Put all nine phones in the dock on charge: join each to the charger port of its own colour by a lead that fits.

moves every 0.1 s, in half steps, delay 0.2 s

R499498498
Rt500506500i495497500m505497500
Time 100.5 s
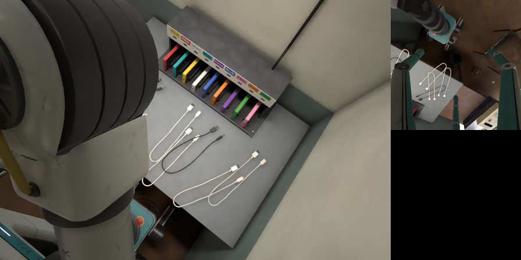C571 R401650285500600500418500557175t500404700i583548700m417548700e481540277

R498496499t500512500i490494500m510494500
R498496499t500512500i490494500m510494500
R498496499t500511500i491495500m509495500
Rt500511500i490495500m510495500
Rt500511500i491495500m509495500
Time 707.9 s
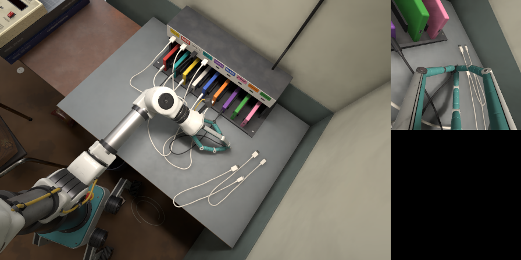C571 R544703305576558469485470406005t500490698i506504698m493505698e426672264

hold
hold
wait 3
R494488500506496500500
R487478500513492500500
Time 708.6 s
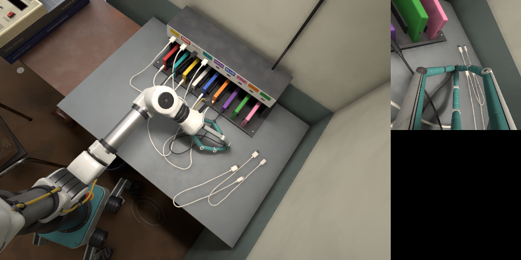C571 R544703305576558469485470406005t500490698i506504698m493505698e426672264

R483470499519488501500
R481468499523488501500
R476460503528484504500
R471454507535480504500
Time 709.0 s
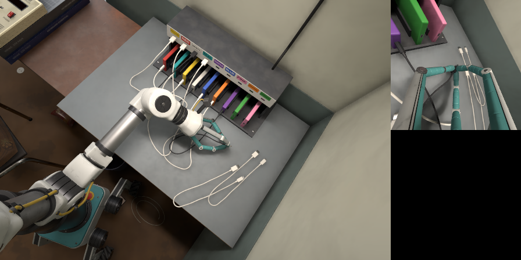C571 R542700306577561478490478403005t500490698i506504698m493505698e422673261

R468448512539476505500e465506458
R465446516543476504500e466504456
R467446524543476504500e473504458
R467448530543476506500m506493497
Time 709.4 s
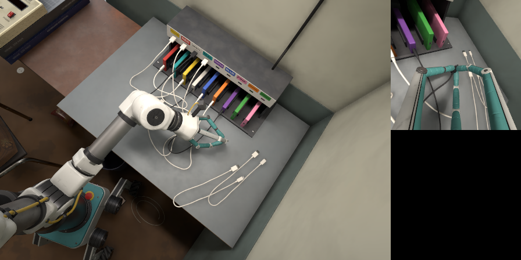C571 R538693309576565500502498400005t500490698i506504698m493505698e416673255

R468452534543474506500
R470454538545474505500
R471458542545474505500
R474460545545474505500e500504458
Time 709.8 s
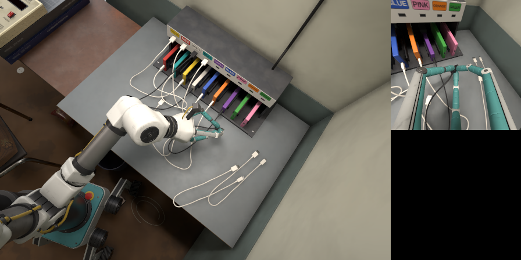C571 R533686317573564526515522404005t500490698i506504698m493505698e412674250

R475464549543476506500e508504456
R478468552543476506500
R481474556543474506500
R483478557545474505500
